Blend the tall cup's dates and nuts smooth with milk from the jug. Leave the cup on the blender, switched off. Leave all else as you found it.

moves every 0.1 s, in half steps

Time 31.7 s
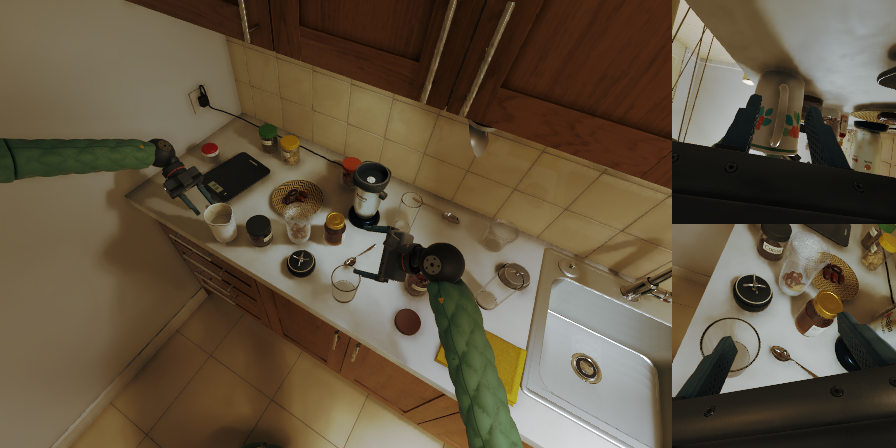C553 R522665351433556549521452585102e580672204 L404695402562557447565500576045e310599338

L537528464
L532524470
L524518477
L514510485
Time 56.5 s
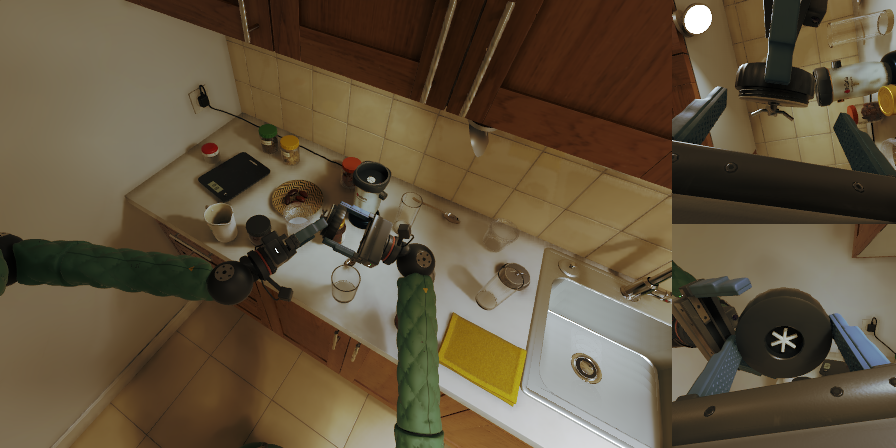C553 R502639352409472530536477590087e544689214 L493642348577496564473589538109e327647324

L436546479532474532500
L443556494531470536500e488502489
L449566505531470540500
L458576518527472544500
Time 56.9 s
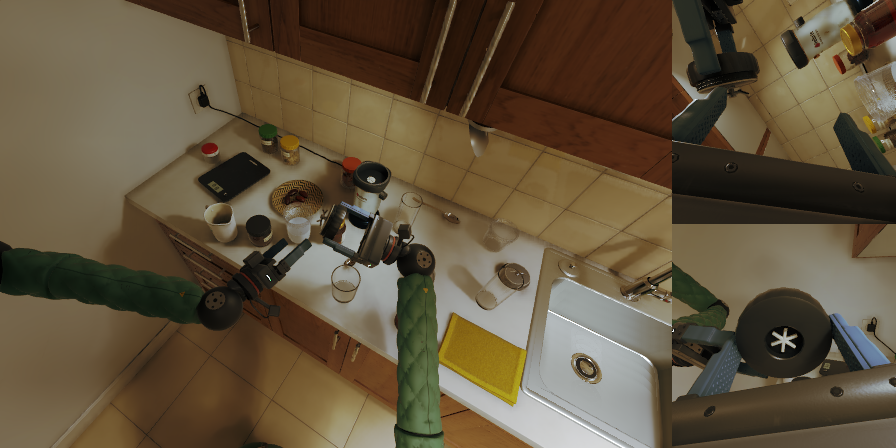C553 R502639352409472530536477590087e544689215 L481656348563500578442567547109e322646321

L468586530522470545500
L476588542518470547500
L487578549513470546500
L494566551510468547500e558536510
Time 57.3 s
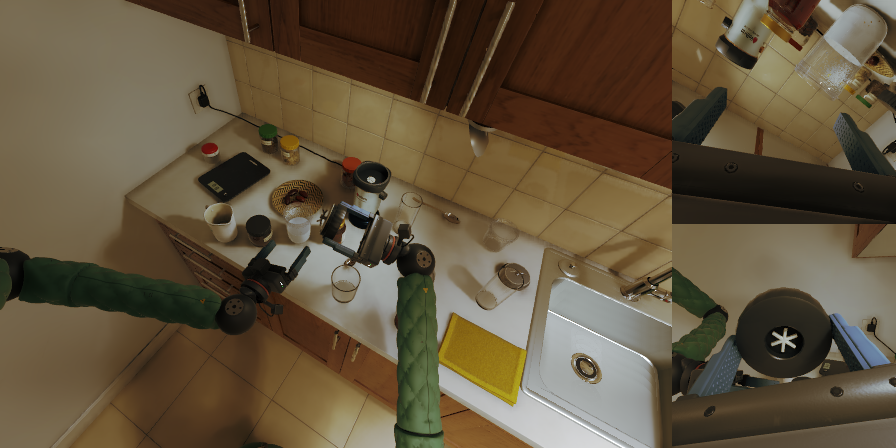C553 R502639353409472530536477590087e544689215 L476674358543508590414536537109e327653319

L498556549508466548500e568536515
L500544549506468544500
L501538548504470543500
L503526539500478532500
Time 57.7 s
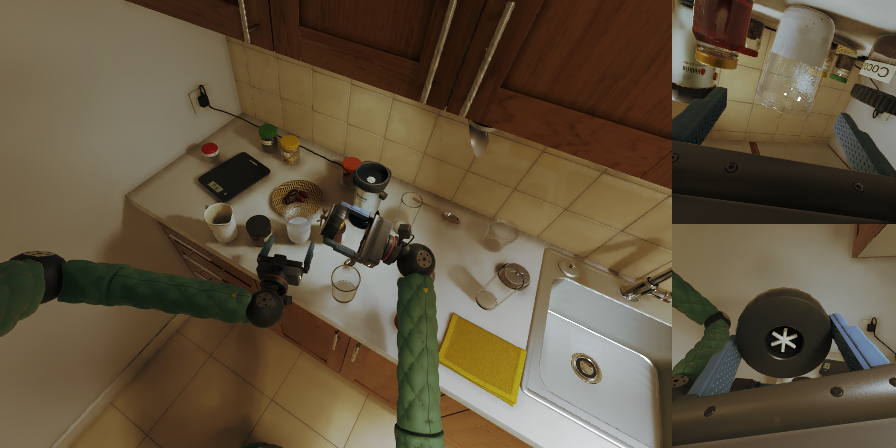C553 R502639353409472530536477590087e544689215 L476684369518514597402504518109e340660321

L503512527499488517500
R499496496 L501502515
hold
hold
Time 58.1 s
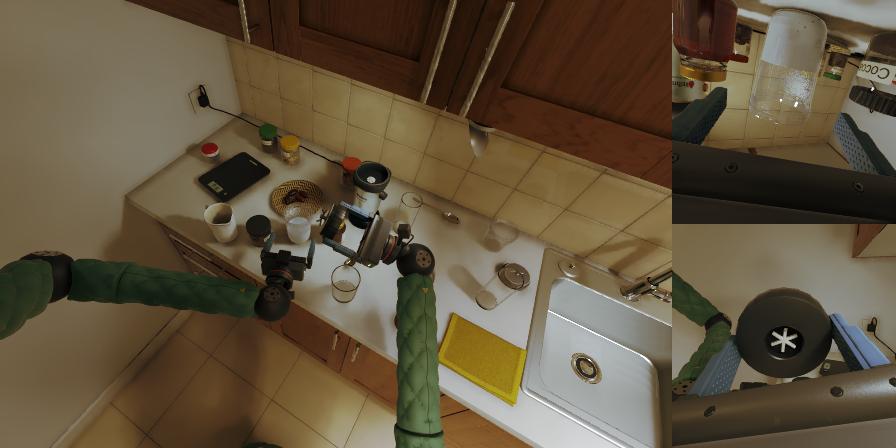C553 R502639353409472530536477590087e544689215 L476685372514515598401500514109e344661322

hold
hold
hold
L502498506
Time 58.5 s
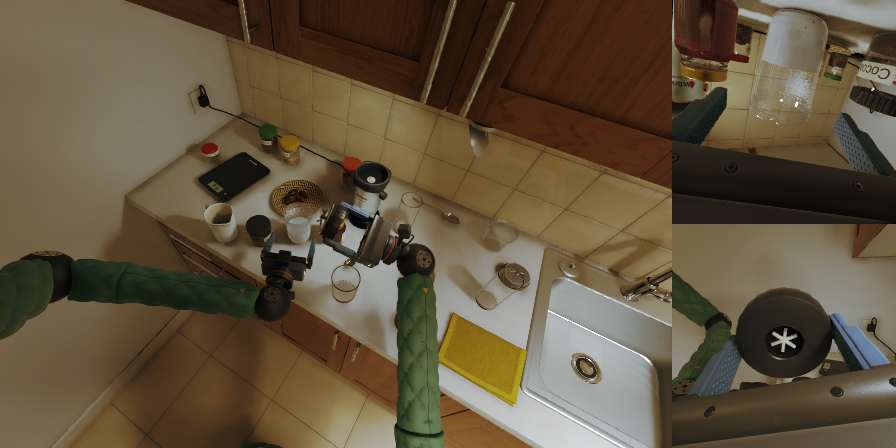C553 R502639353409472530536477590087e544689215 L476685372514515598401500515109e344661322

L503498514
L505500532500498500500
L506504549
L507506557
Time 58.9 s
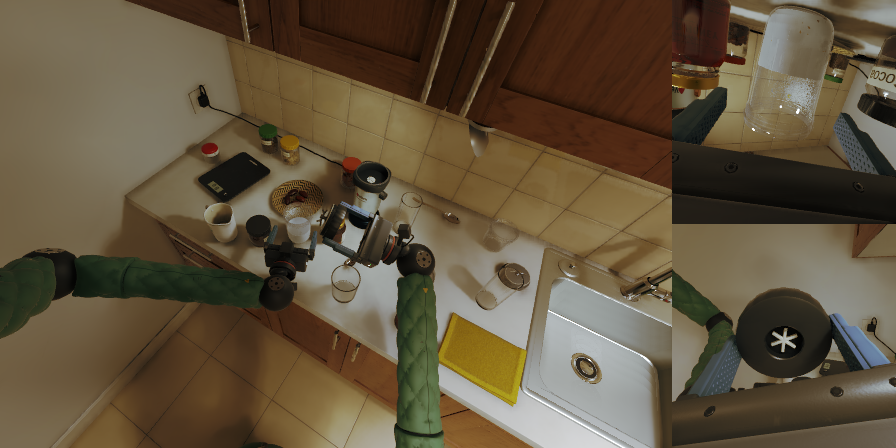C553 R502639353409472530536477590087e544689215 L477686381513515598401500513109e345660324

L507506559
L506504551
L507502540
L505498526
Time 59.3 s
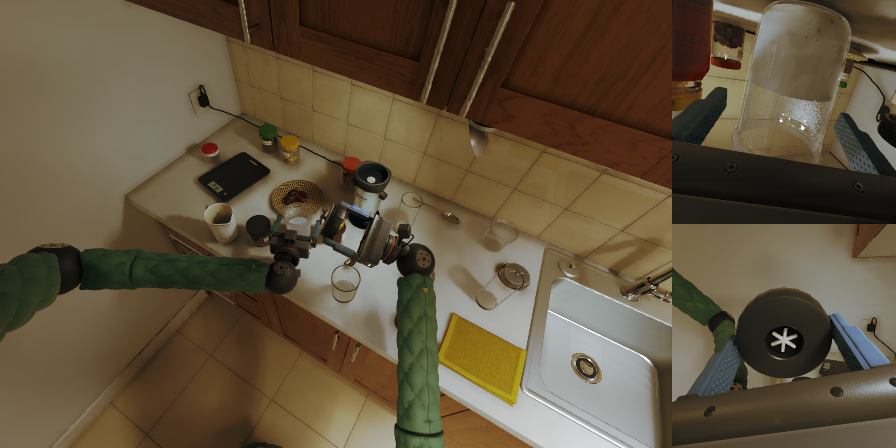C553 R502639353409472530536477590087e544689215 L479688392513515598401500514109e347659326

L502498512
L501498502
hold
L501496497
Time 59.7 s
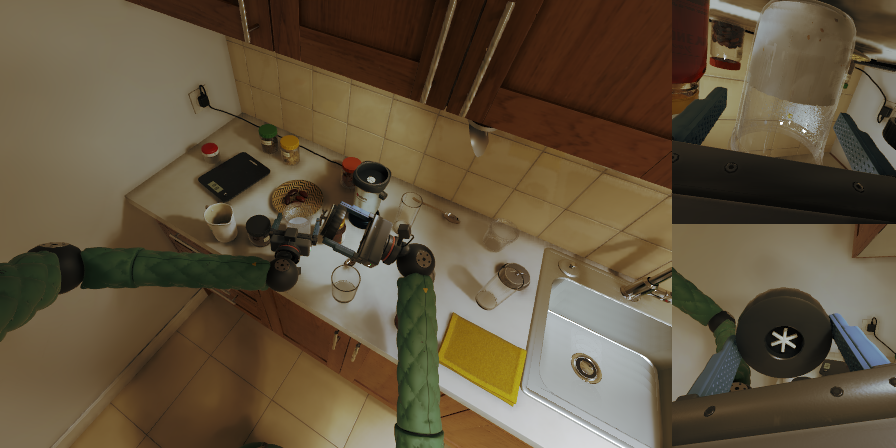C553 R502639352409472530536477590087e544689214 L479688393513515598401500514109e348659327

hold
R499496498 L501496497501500502460
R496494501497498497500 L501496496501500502460
R490490508491496492500 L501496496500500500460
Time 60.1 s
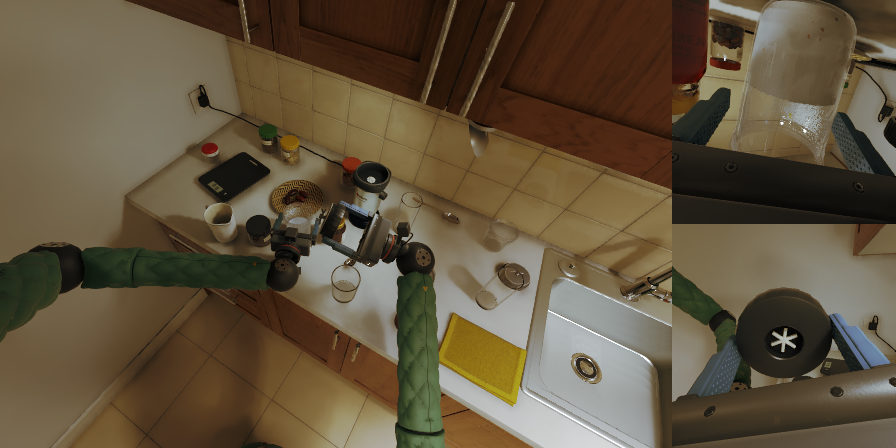C553 R501639353408474529535479591087e545689215 L479688393513515598401499514092e348659327

R475480519480492484500 L499498498500500500460
R462472532470490472500 L499498498502500499460
R455470543464490463500 L499498498502500499490e508498506
R450476546463492458500 L499498498500500500490
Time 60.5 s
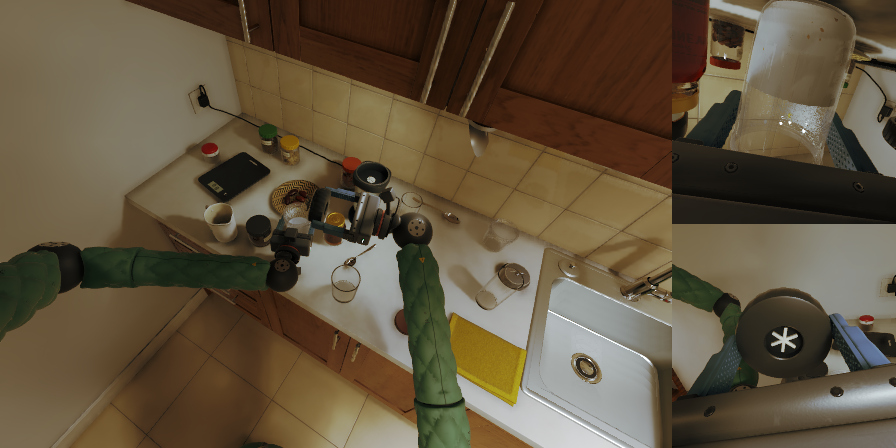C553 R493634361403501525525494597087e557678226 L479688393514514598401500514081e348658327

R447488549465496453500e557406599 L501498497501500502490
R449500549470498449500
R450512551478498446500
R455526549485498444500 L499498498500500500500
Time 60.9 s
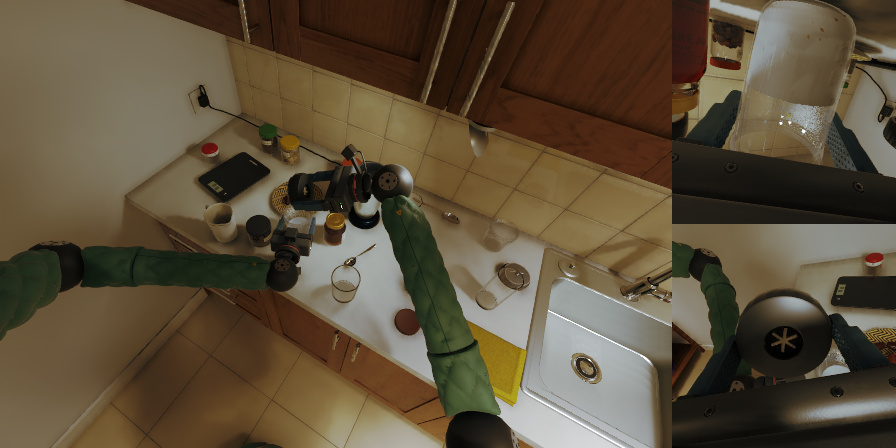C553 R482636373411541519523504597087e568658246 L479688393514515598401500514081e348658327

R461536547493494441500
R467542541499490441500
R476544535504484444500
R482542529507476447500
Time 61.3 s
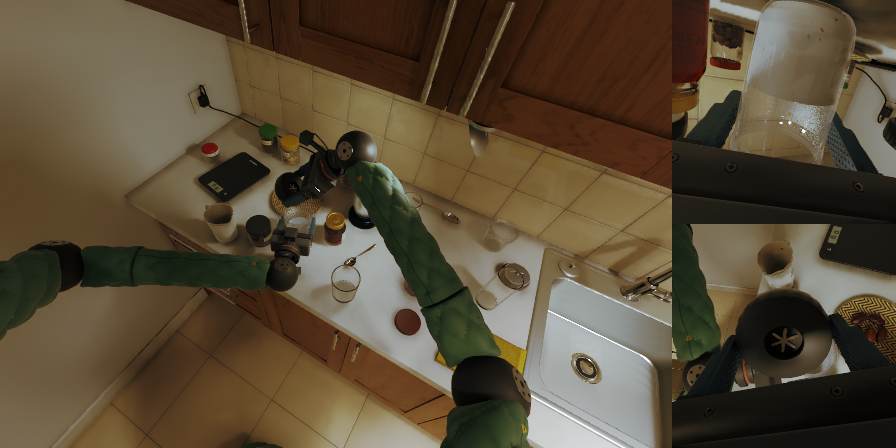C553 R475646382434574512514496599087e568639264 L479688393514515598401500514081e348658327

R492538522509470451500
R497536516510466454500
R502534512509462459500
R508532510510460461500
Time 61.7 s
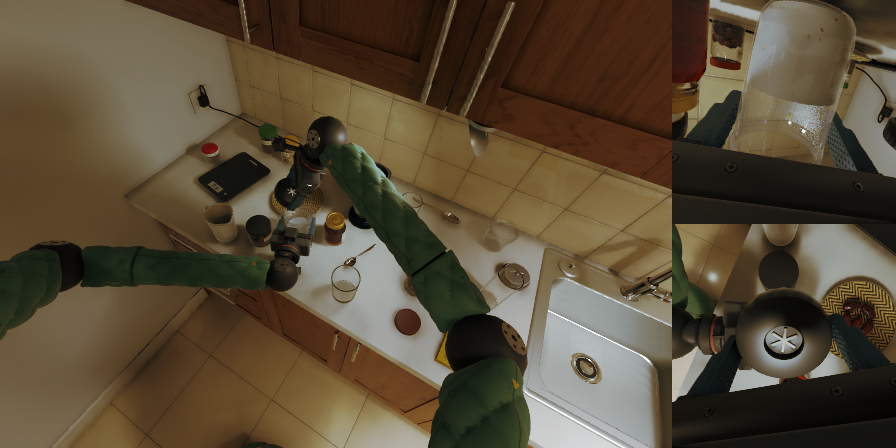C553 R474655386460591504484489598087e563624276 L479688393514515598401500514081e348658327

R509528508510458461500e462456544
R511528507509456463500
R508528506507454464500
R513530506506454466500
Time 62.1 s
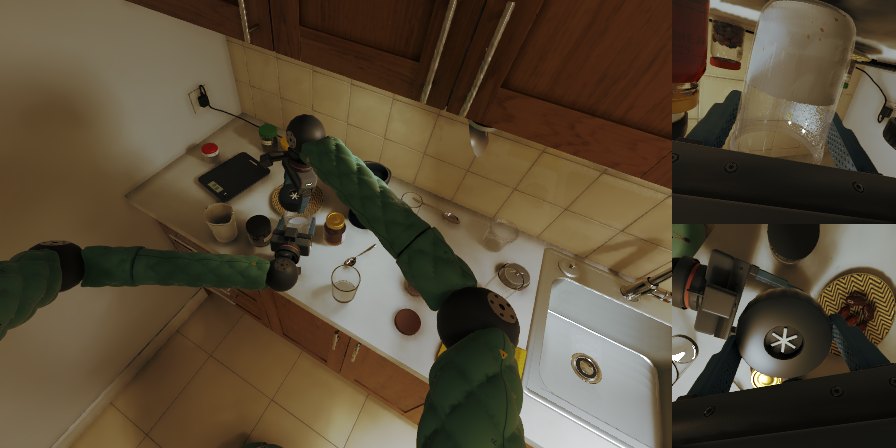C553 R477662389485599500450493586087e558615283 L479688393514515598401500514081e348658327

R512532504505458471500
R511534502503468478500
R506524500502482487500
R502514499
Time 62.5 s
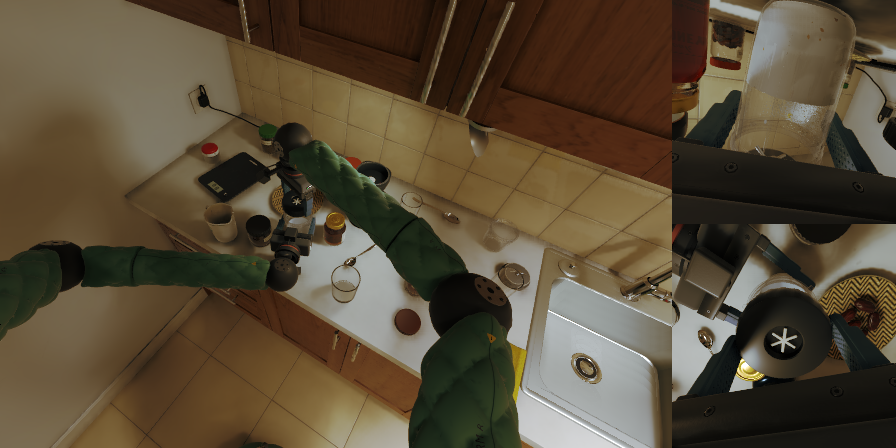C553 R478669390500600500433500575087e554611287 L479688393514515598401500514081e348658327

hold
hold
hold
R501496496
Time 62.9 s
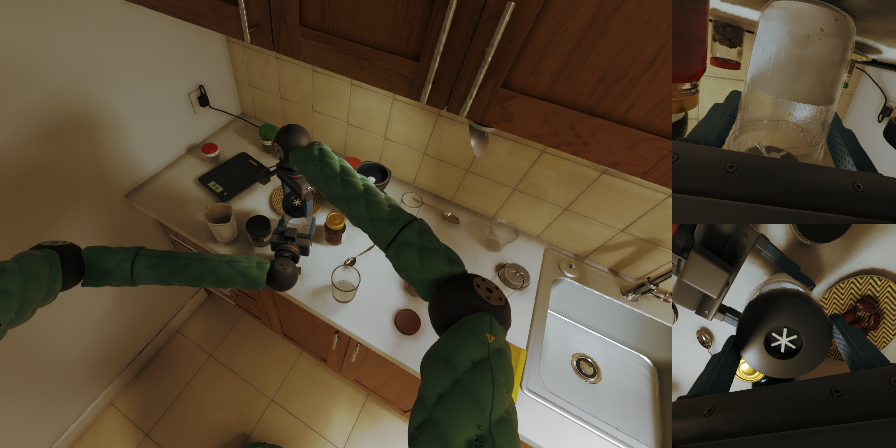C553 R478670390499600500434499575087e554611287 L479688393514515598401500514081e348658327

R501498496
R500508494494500502500
R501516491490500501500
R500516494488500502500
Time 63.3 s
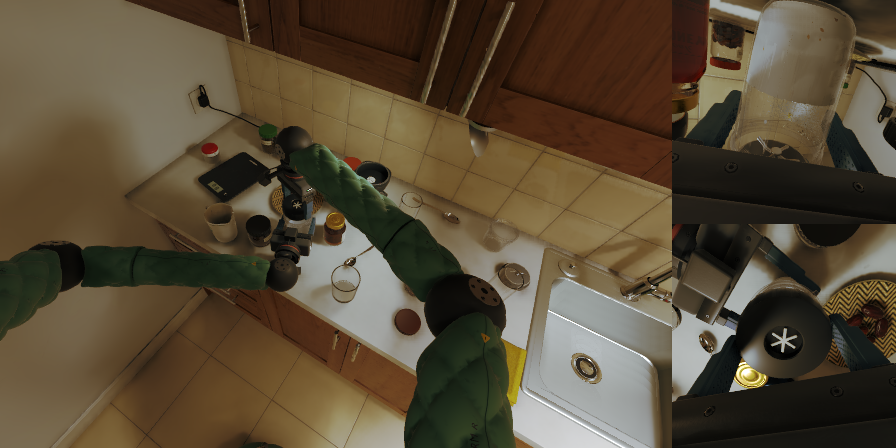C553 R478673389499600495434503575087e552612287 L479688393514515598401500514081e348658327

R501512496490500501500
R501508496494500500500
R501504497
R500500500
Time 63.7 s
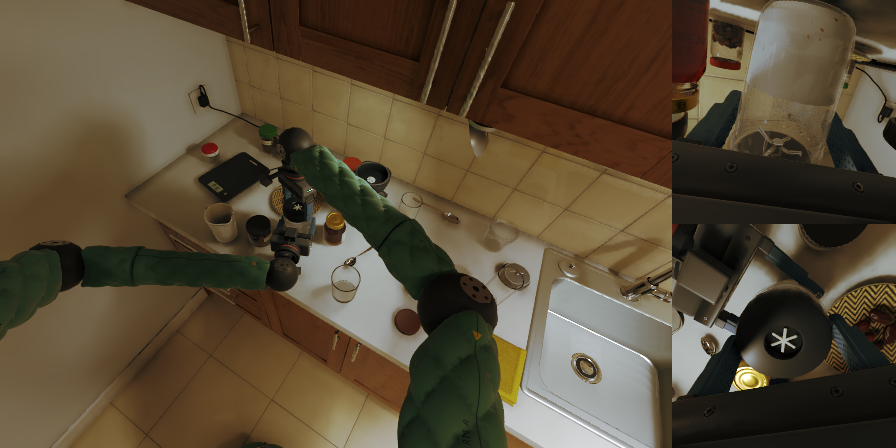C553 R478675389498600491434506575087e550613288 L479688393514515598401500514081e348658327

R501498502
R501498502502500499500
R503500501504500501500
R502502499508500499500
